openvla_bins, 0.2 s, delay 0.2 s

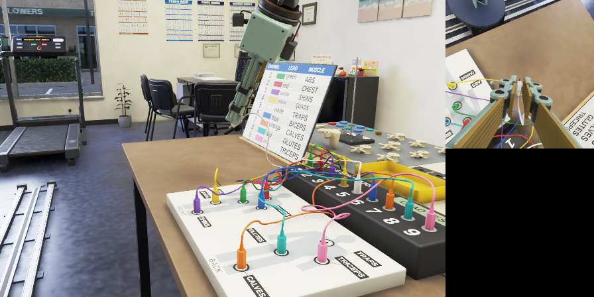R 34 -86 890, -32 77 55, 36 -44 82, 12. Base. Camera 1117, 0 -97 -25

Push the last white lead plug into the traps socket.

140 134 97 121 124 105 0 128 128 128
